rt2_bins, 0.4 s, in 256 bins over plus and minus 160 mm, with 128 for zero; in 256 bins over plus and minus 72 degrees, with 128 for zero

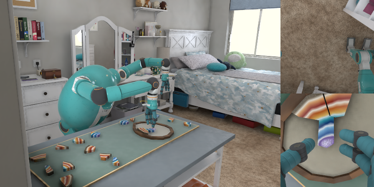R 567 -211 68, 0 0 -100, -70 72 0, 33, tips 0 -26 145, 12 25 147, -12 25 146. L 428 406 110, 0 0 -100, 0 -100 0, 126, tips 0 75 145, 12 -74 147, -12 -74 147. Base. Camera 1044 -1413 575, -40 88 -25, 91 42 2

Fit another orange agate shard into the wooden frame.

0 137 175 139 128 128 182 130 128 122 128 128 134 128 128 134 128 128 128 128 128 128 128 0 128 128 128 128 128 128 128 128 128 128 128 128
